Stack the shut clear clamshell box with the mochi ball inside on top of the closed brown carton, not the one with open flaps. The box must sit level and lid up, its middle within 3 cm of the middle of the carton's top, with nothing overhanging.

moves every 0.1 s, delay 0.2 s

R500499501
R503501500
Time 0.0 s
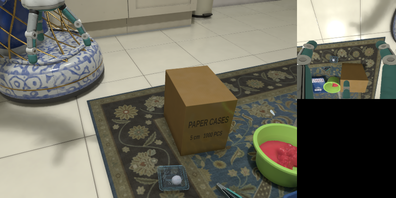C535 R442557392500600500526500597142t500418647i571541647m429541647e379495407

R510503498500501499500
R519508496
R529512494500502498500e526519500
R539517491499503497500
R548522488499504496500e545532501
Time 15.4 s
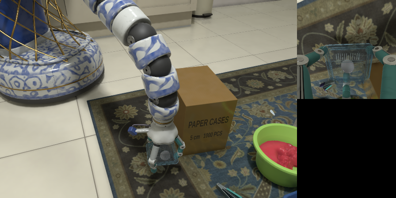C535 R512647381500600500545500590091t500443646i550529647m460522646e475539422

hold
hold
hold
hold
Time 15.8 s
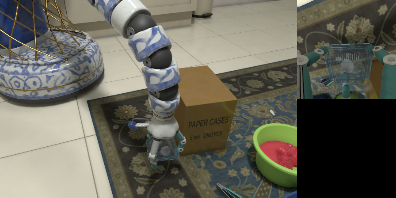C535 R512643381500600500545500590091t500443646i551528646m460521646e474534421

R499491500
R500482500
R501470501e511473508
R502462502
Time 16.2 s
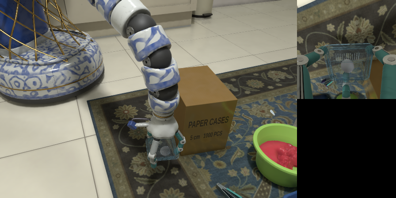C535 R512642381500600500545500589091t500443646i551528646m460521646e474534422

R503452504
R503444507
R506436510
R508431515
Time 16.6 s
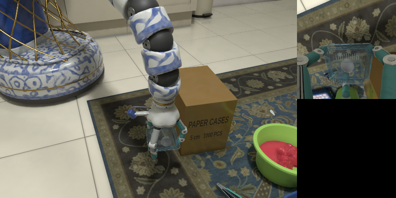C535 R512630381501600500545500589091t500443646i551528646m460521646e478523425

R512430519
R514431525
R515440526
R513454524
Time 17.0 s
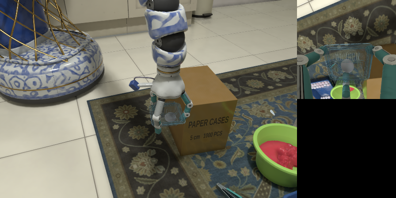C535 R515608386501600500545500589091t500443646i551528646m460521646e483503431

R511467520
R511473518
R511475517
R511477518
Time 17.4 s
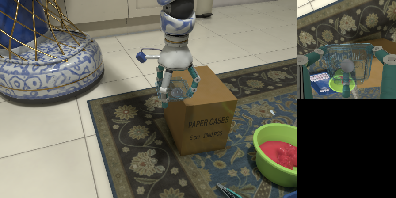C535 R520593393501600500545500589091t500443646i551528646m460521646e485491440

R512480519e510467505
R513482521e512463501
R514481523e512460499
R518479527e512462502
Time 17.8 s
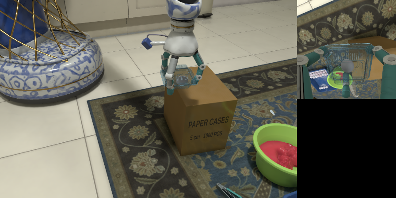C535 R523586399500600500545500589091t500443646i551528646m460521646e487482445

R523480536e513472514
R529484545
R535493554
R537504558
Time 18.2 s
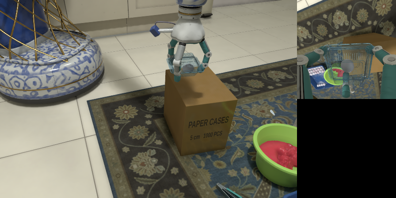C535 R529581408500600500545500589091t500443646i551528646m460521646e490473447

R535520555
R531533549
R522542538
R515545528
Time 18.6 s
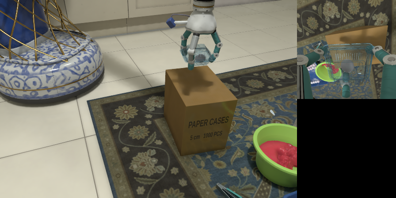C535 R541583426500600500545500589091t500443646i551528646m460521646e497472458

R509541517
R505537509
R502530504
R501524502
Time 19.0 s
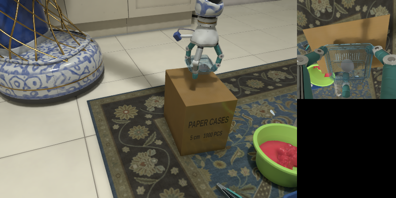C535 R546598435499600500545501590091t500443646i551528646m460521646e504482463

R500518501
R499514500
R499509501500500500500e499514502
R499506500
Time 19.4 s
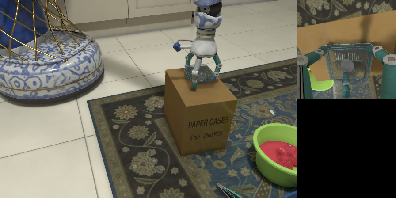C535 R547606436500600500545500589091t500443646i551528646m460521646e505490463

hold
hold
hold
hold
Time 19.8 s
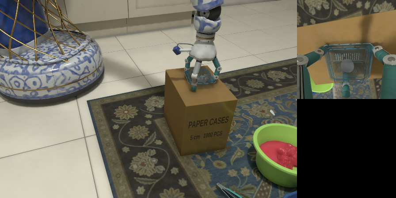C535 R547608436500600500545500589091t500443646i551528646m460521646e505493464

hold
Rt500504500i496497500m501498500
Rt500501500i498499500m500499500
Rt500499500i501500500m499501500
Rt500497500i503501500m498502500
Rt500496500i504502500m496503500
Rt500486500i513508500m479513500
Rt500479500i519512500m474516500
R500499501t500487500i513509500
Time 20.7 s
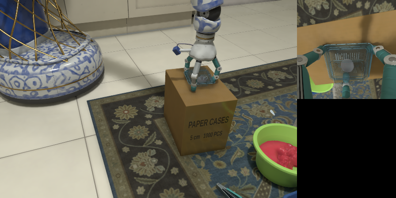C535 R546608436500600500545500589098t500439646i553529646m458523646e505494464

Rt500495500i503503500m491506499
hold
hold
hold
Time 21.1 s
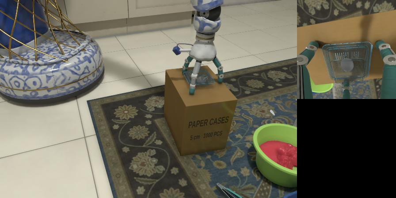C535 R547609436500600500545500589142t500422647i570540647m433538647e505494464

R500498500
R500493500
R500487500
R500477501
R500468501
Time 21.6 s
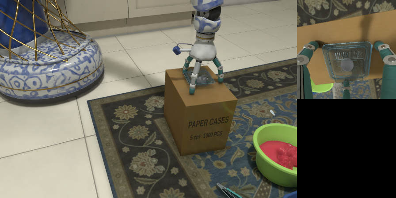C535 R547608436500600500545500589141t500421647i568539647m433539647e505493464

R500457501
R499450500
R500448500e494464505
R501451500e493468507
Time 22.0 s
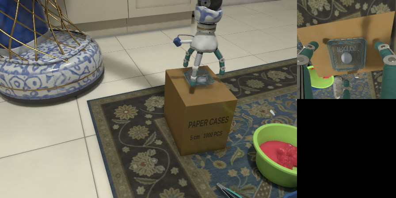C535 R546599436500600500545500589141t500421647i568539647m433539647e504485464

R500460499e494477507
R500467500
R499480501
R499490501
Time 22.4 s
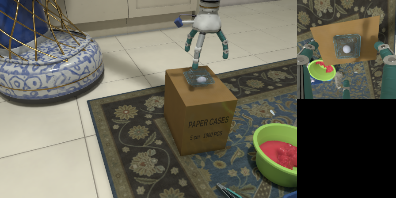C535 R547583436501600500545500589141t500421647i568539647m433539647e501473466

hold
R500498500
hold
hold
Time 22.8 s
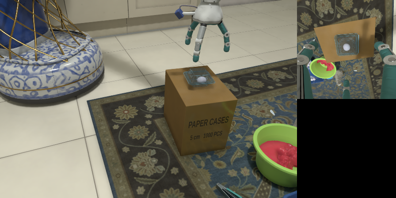C535 R547579436500600500545500589141t500421647i568539647m433539647e501470467

hold
hold
hold
hold
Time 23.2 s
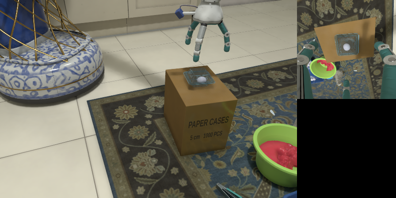C535 R547578436500600500545500589141t500421647i568539647m433539647e501470467

hold
hold
hold
hold
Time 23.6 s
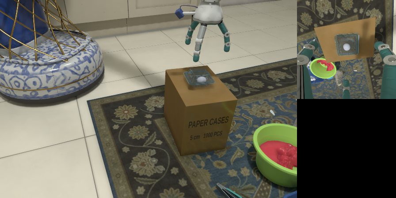C535 R547578436500600500545500589141t500421647i568539647m433539647e501470467

done
